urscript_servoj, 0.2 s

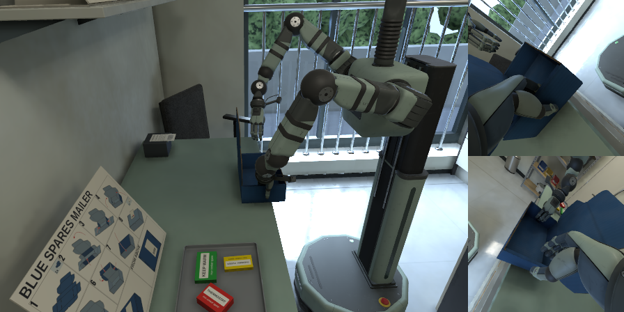R joints 135 21 6 113 -19 -21 -74, 444 -138 148, -9 3 -100, 31 95 0, 35, tips 13 16 105, 17 63 106, 3 63 105, -10 63 102. L joints 113 11 3 95 -31 -23 -92, 450 121 35, -1 0 -100, 7 100 0, 6, tips 13 -29 105, 18 -48 106, 3 -48 106, -11 -46 103. Torso joints 732. Base. Camera 599 1022 693, -3 -88 -48, -100 5 -2
servoj([2.3612, 0.3723, 0.1025, 1.9656, -0.3340, -0.3602, -1.2926]) # right
rq_move(146) # right
set_thumb([0.013, 0.016, 0.105]) # right
set_index([0.017, 0.063, 0.106]) # right
set_middle([0.003, 0.063, 0.105]) # right
set_ring([-0.010, 0.063, 0.102]) # right
servoj([1.9652, 0.1977, 0.0577, 1.6662, -0.5416, -0.4000, -1.6044]) # left
rq_move(236) # left
set_thumb([0.013, -0.029, 0.105]) # left
set_index([0.018, -0.048, 0.106]) # left
set_middle([0.003, -0.048, 0.106]) # left
set_ring([-0.011, -0.046, 0.103]) # left
set_torso([0.732])
set_base([0.000, 0.000, 0.0000])

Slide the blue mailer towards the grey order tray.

servoj([2.3409, 0.3686, 0.1130, 1.9172, -0.3367, -0.3871, -1.2785]) # right
set_thumb([0.013, 0.015, 0.104]) # right
servoj([1.9437, 0.1971, 0.0693, 1.6099, -0.5420, -0.4311, -1.5841]) # left
rq_move(255) # left
set_thumb([0.016, -0.058, 0.090]) # left
set_index([0.017, -0.033, 0.098]) # left
set_middle([0.003, -0.040, 0.101]) # left
set_ring([-0.010, -0.042, 0.101]) # left
